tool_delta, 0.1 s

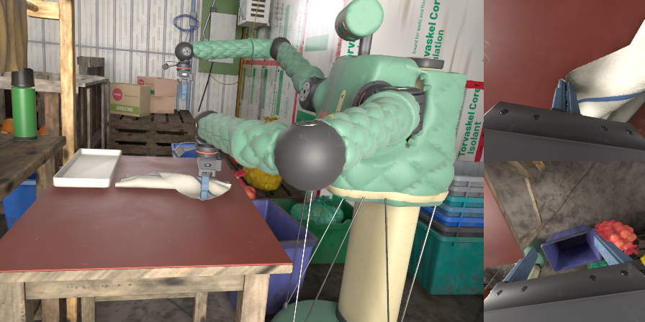R -272 150 1811, 0 100 0, -26 0 97, 110. L -80 371 1064, 0 100 0, -16 0 99, 1. Base. Camera 386, 2 24 97, 100 -9 0

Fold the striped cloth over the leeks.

R500500500500500500500 L487511476500500500501 B500500500
